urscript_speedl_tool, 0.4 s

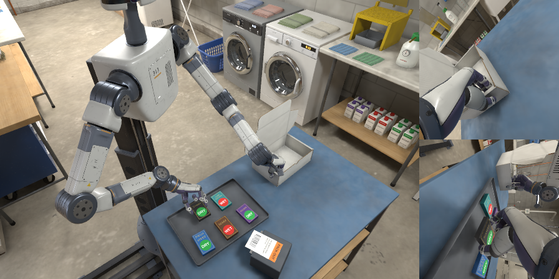R -95 1009 669, 35 77 -54, 84 0 54, 35, tips 15 11 124, 15 78 125, 7 44 67, -10 40 59, -21 40 54. L 242 998 825, -4 100 6, -82 0 -57, 9, tips 15 -33 125, 21 -57 125, 4 -57 125, -13 -55 121, -28 -54 109. Base. Camera 1860, -3 68 73, 100 5 0

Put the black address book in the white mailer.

speedl(in_tool([-0.036, 0.048, -0.037, -0.07, 0.01, -0.08]), a=5) # right
rq_move(201) # right
set_thumb([0.000, 0.000, 0.000]) # right
set_index([0.000, 0.000, 0.000]) # right
set_middle([0.000, 0.000, -0.006]) # right
set_ring([0.000, 0.002, -0.003]) # right
set_little([-0.001, 0.003, -0.004]) # right
speedl(in_tool([-0.078, 0.042, 0.004, 0.07, 0.00, 0.81]), a=5) # left
rq_move(255) # left
set_thumb([0.003, -0.015, -0.004]) # left
set_index([0.000, 0.001, -0.002]) # left
set_middle([0.000, 0.002, -0.001]) # left
set_ring([0.000, 0.000, 0.000]) # left
set_little([0.000, 0.000, 0.000]) # left
set_base([0.000, 0.000, 0.000])
